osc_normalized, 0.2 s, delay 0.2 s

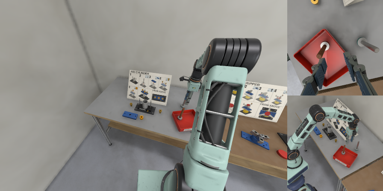R 548 -179 194, -1 -1 -100, 97 -26 -1, 44. Base. Camera 4 138 716, 75 3 -67, 4 -100 0

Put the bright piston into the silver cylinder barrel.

[0.222, -0.103, -0.029, 0.000, 0.000, 0.000, 0.36, 0.000, 0.000, 0.000]
